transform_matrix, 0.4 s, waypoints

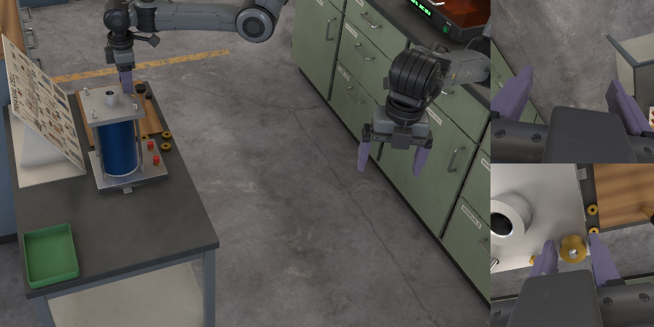R 12 -712 266, 0 0 -100, -91 -42 0, 42. L 461 -55 455, 0 0 -100, 0 -100 0, 94. Base. Camera 1310 -266 1191, -74 -6 -67, -11 99 4
right matrix: 0.425 -0.905 -0.001 0.012 -0.905 -0.425 0.001 -0.712 -0.001 0.001 -1.000 0.266; gripper: 0.042
left matrix: 1.000 0.000 0.000 0.461 0.000 -1.000 0.000 -0.055 0.000 0.000 -1.000 0.455; gripper: 0.094
base: 0.000 0.000 0.000

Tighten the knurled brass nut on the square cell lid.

right matrix: 0.976 -0.217 -0.003 0.012 -0.217 -0.976 -0.003 -0.712 -0.003 0.004 -1.000 0.267
